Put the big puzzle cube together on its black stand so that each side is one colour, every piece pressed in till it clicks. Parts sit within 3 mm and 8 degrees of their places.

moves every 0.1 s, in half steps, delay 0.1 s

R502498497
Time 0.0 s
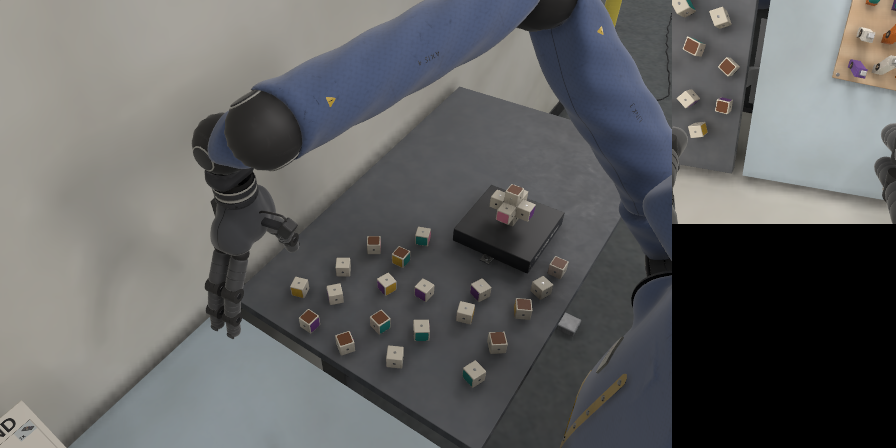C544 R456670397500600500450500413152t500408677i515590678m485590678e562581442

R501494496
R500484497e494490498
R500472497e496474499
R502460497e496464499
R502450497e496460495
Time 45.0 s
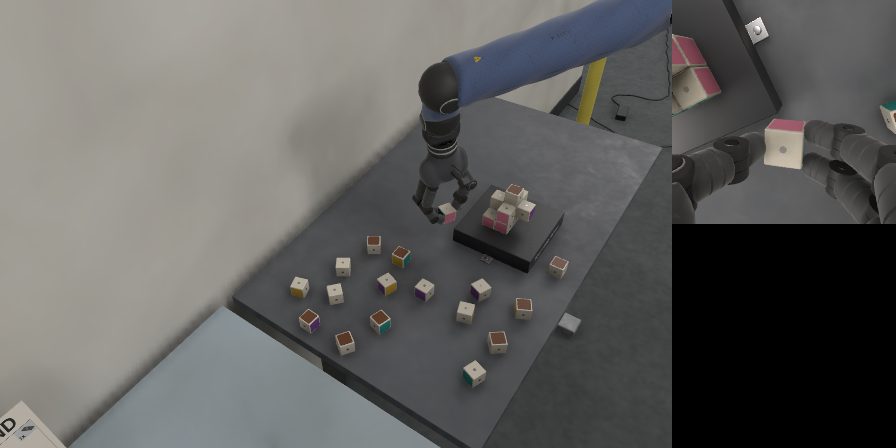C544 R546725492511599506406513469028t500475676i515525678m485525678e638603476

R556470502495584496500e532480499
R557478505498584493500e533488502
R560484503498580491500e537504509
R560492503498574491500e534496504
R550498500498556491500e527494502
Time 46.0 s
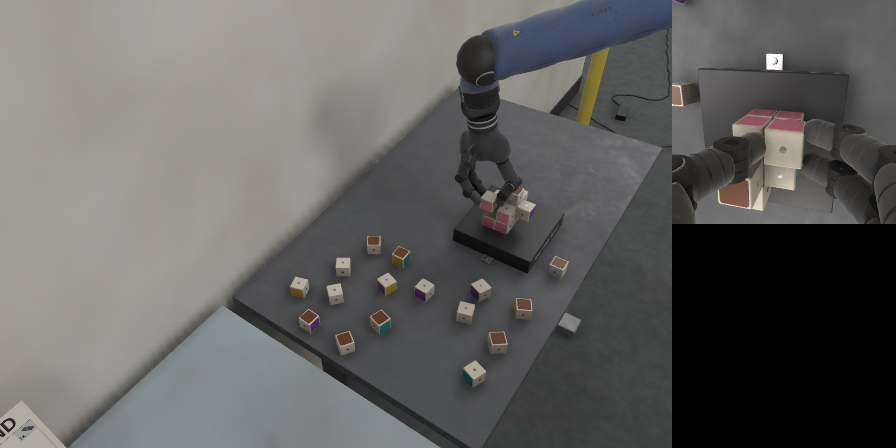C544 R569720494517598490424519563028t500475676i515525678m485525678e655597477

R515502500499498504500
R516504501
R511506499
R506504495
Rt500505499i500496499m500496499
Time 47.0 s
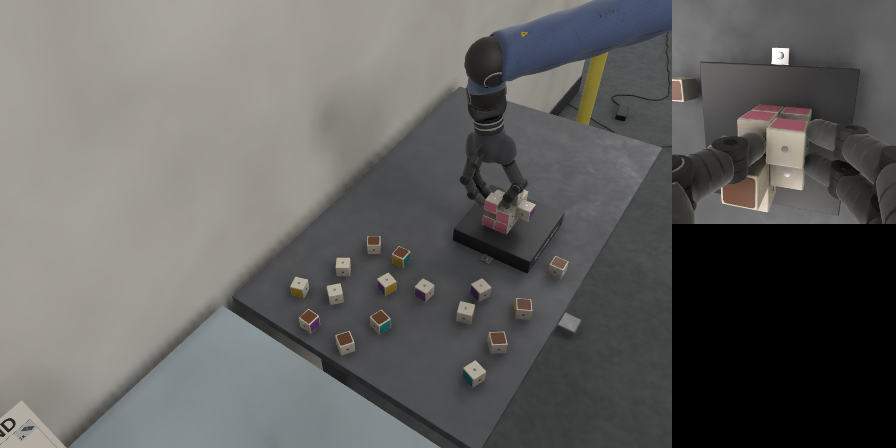C544 R572722494516598488424520562032t500473676i515528678m485528678e659599478

R496510501484500478500e397498482
R492512500480500475500e369494471
R493510502480500475500i500499499m500499499e361498462
R496506501485500481500e385504465
R498502499491500487500
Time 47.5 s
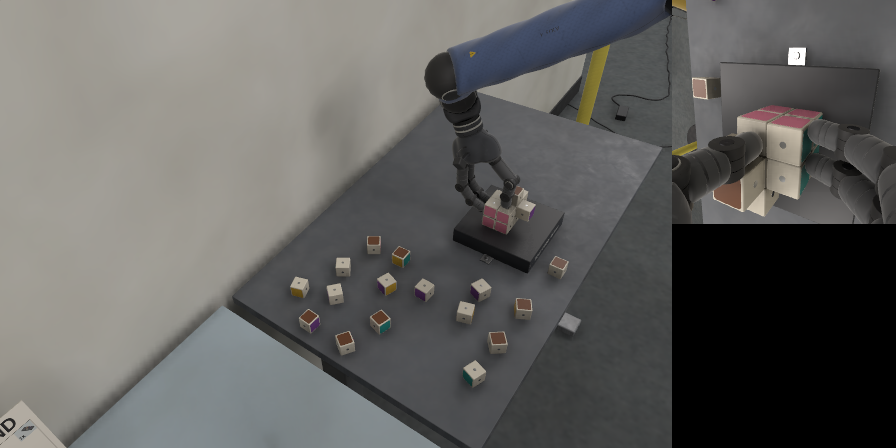C544 R572725495534590473430544556036t500470677i515528678m485529678e634597472

R498500501t500501499m500499500e450508485
R495498503502500501500t500499499i500502500m500501500
R491488503510500509500m500502500
R486480506516500517500t500499500
R471482512512500516500t500499500
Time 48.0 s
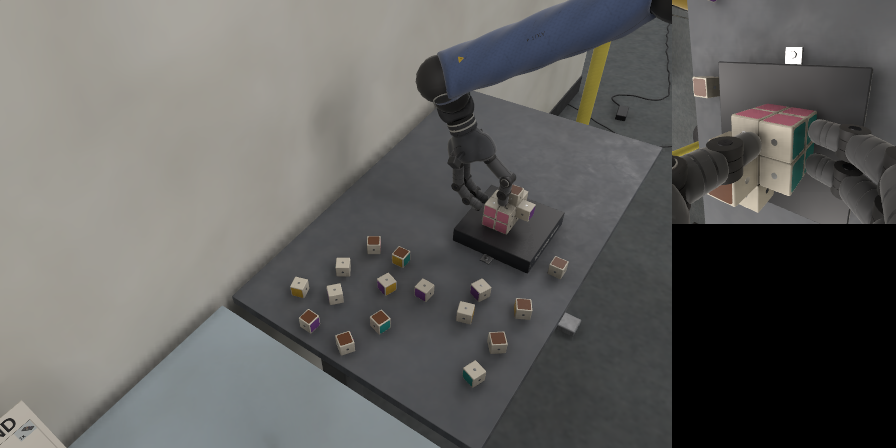C544 R570725497534591474430542557037t500470676i515529677m485530678e628596469

R461492518t500499501
R469502514
R487506502i500501501
R503508497t500499500
R507510496
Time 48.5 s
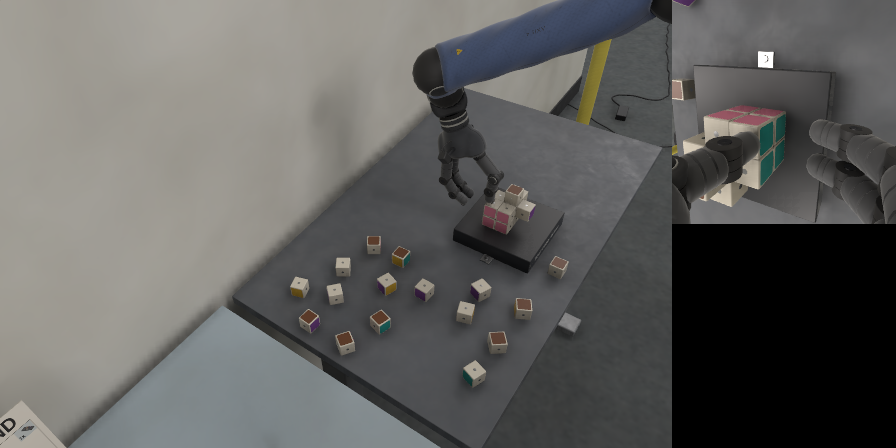C544 R563725500529593477428537558039t500469677i515531678m485531678e629597470

R505516497
R504520499
R505520497
Rt500500501
hold
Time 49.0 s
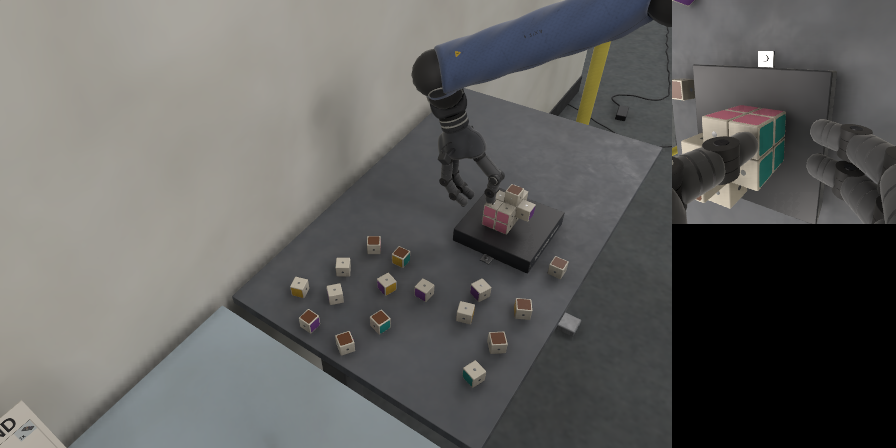C544 R564725500530592476428538558041t500467676i515531678m485531678e627598470

Rt500501502
R507514496t500496502i500505500m500505501
R507506496t500495502
R504496493t500494502e512494502
R488480484503498505500t500493502m500502500
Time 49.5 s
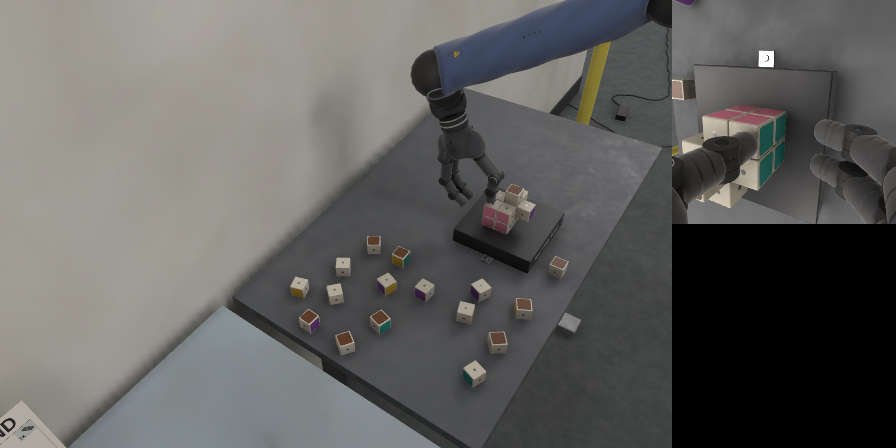C544 R564725500530592476428538558046t500466677i515535678m485534678e627598470

R463462470503496505500
R432454455500494506500t500499500
R409460441496492507500t500502499e447496476
R401464439495492509500e440496471
R401464439495492509500t500502499e442498470
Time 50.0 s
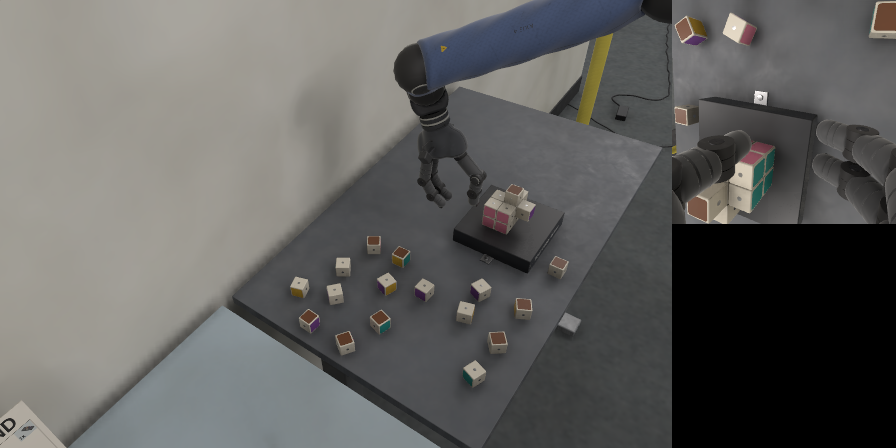C544 R548716490526594477423535554051t500462678i515536678m485536678e621594465

R402462437495492511500e440500470
R400462437495492511500
R400462437495490511500
R400466437495490511500
R400466437495492511500e433506459
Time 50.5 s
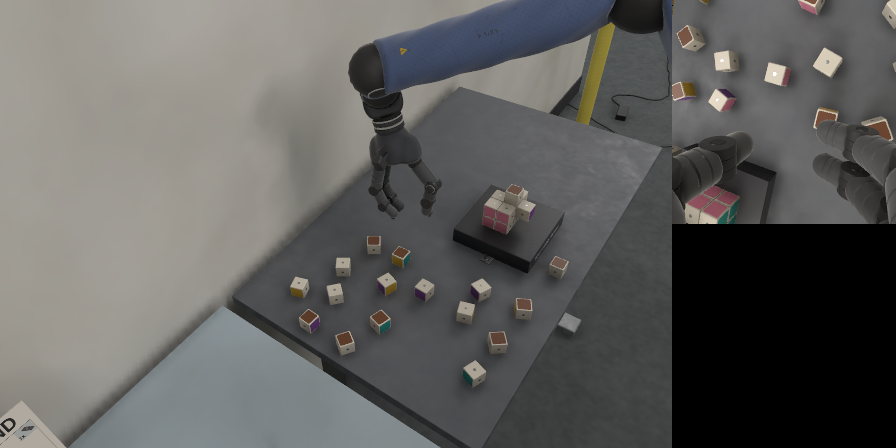C544 R520707473520595475416530545050t500463677i515536678m485536678e606592456

R400468437495492509500e429508451
R399468434497492510500e430510450
R399472434497492511500e430516450
R398474436497492511500e429520445
R399480438497492511500e427526445
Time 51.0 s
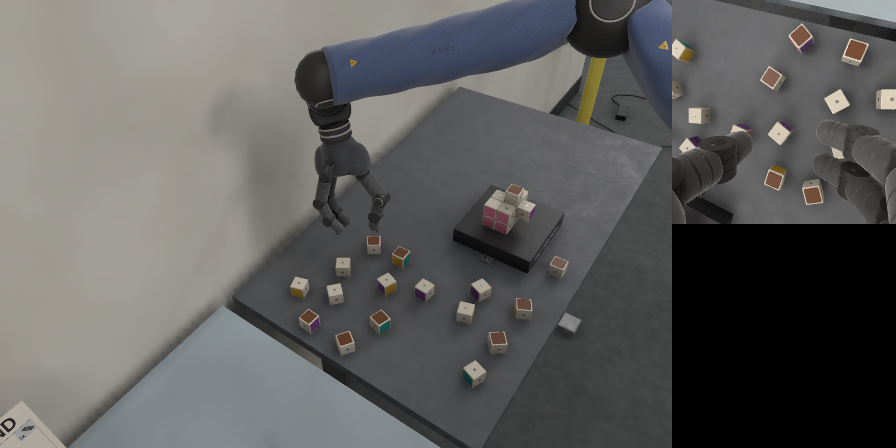C544 R489698454513595472410523536050t500463677i515536678m485536678e584593439

R398486436497492511500e422530439
R404492438497492510500
R425496450498494508500
R451498469498496506500
R477500485
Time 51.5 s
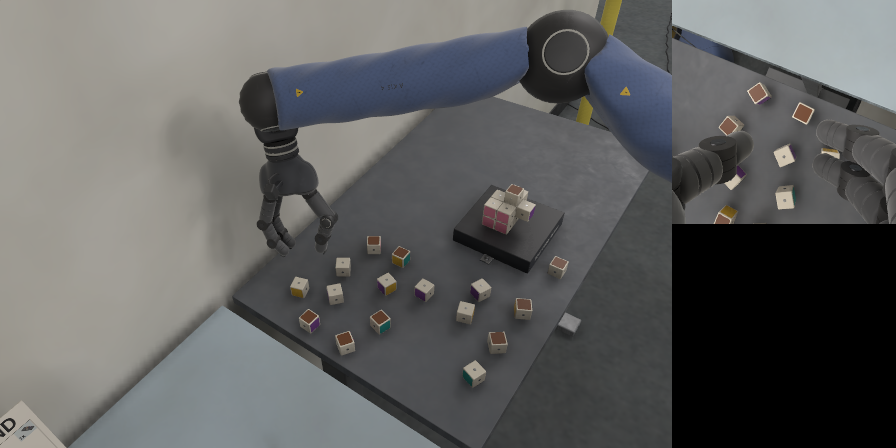C544 R467696441509595470406519530050t500463677i515536678m485536678e569599425

hold
hold
hold
hold
hold
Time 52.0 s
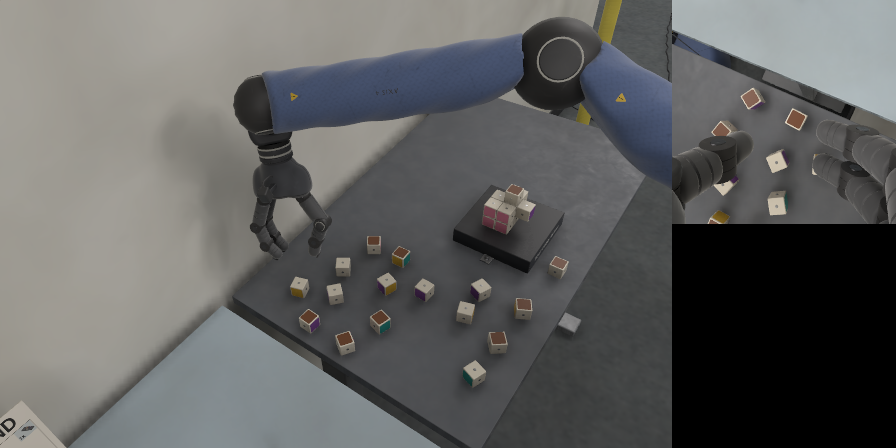C544 R465697440508595470406518529050t500463677i515536678m485536678e567600423

hold
R502500499
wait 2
R503498497
hold
R504502499501496502500t500502500i500498500m500498500
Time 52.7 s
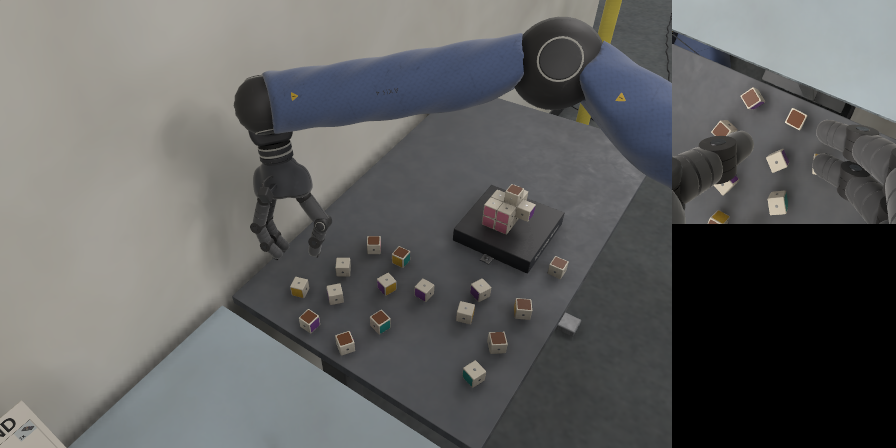C544 R465697440508595470406518529050t500463677i515536678m485536678e567600424

R508512502501486504500t500505499i500496499m500496499
R514526508502470509500t500501500i500498500m500499500
R516538511504450514500t500504499i500496499m500497499
R517544512506434516500t500501500i500498500m500498500
R517544512507426519500t500503500
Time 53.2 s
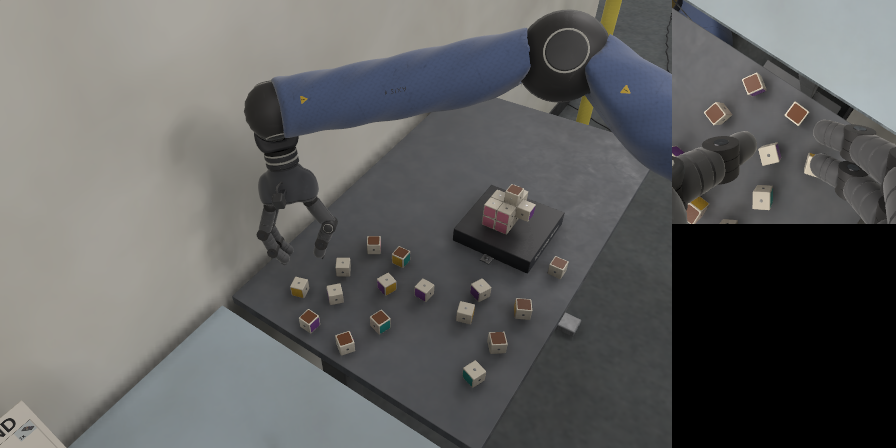C544 R468703443509596473401511507045t500466676i515533678m485533678e570599427

R516542509507424519500t500500501e505500510
R516544511506424514500t500499500e500518513
R516548511505424512500t500499500e495534517
R514546510505424510500e496540522
R514544508505424510500e496538522
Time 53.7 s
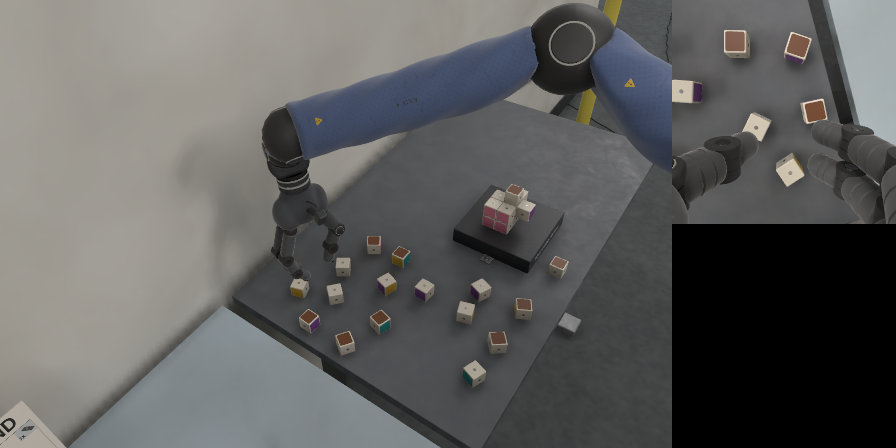C544 R472716447510598485420499439042t500467677i515531678m485532678e573600431

R514544508506422508500e495534517
R516546509505424504500e495532511
R514548508506426502500e491532508
R512544508506440502500e493532510
R509534505504460501500e495530511
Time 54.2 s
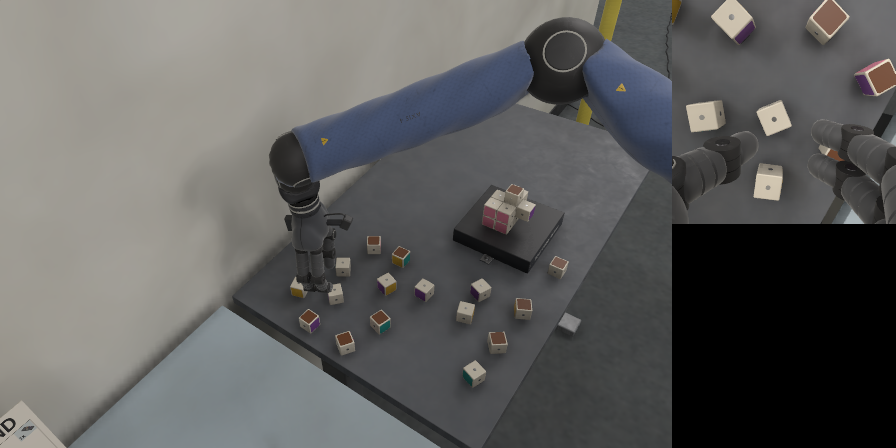C544 R476731451511599498487499401042t500467677i515531678m485531678e573608437

R508520502502480501500
R502506499500492500500
hold
hold
hold
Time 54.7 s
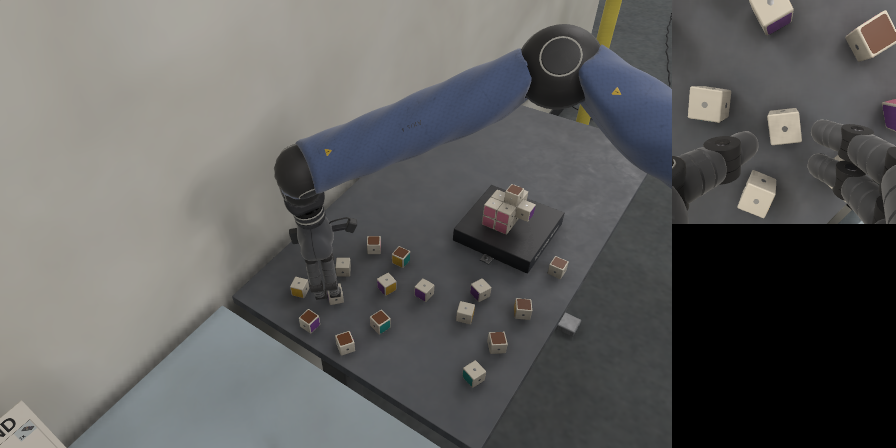C544 R477735452511599500501500400042t500467677i515531678m485531678e573610438

R501498498
R501502498
R497514495
R495528494
R495538494
R499536496t500503500i500497500m500497500
